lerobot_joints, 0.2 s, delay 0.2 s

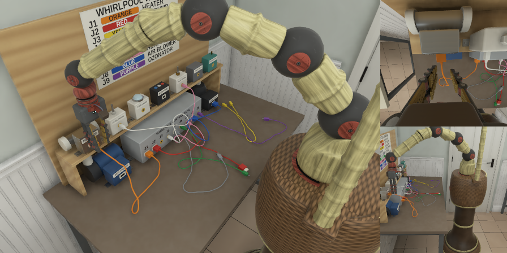R joints -26 44 17 61 -1 57 27, 707 332 1106, 0 -1 -100, 0 -100 1, 37. Torso joints 414. Base. Camera 1 693 1777, 48 -60 -64, -78 -62 -1
{"j1.pos": -26.4, "j2.pos": 44.3, "j3.pos": 16.7, "j4.pos": 61.4, "j5.pos": -0.7, "j6.pos": 57.1, "j7.pos": 26.5, "grip.pos": 28, "t1.pos": 413.6, "forward.pos": 0.0, "left.pos": 0.0, "turn_left.pos": 0.0}

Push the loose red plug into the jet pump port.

{"j1.pos": -27.7, "j2.pos": 29.3, "j3.pos": 24.9, "j4.pos": 79.5, "j5.pos": -1.0, "j6.pos": 46.4, "j7.pos": 43.8, "grip.pos": 28, "t1.pos": 413.6, "forward.pos": -0.1, "left.pos": 0.0, "turn_left.pos": 0.0}
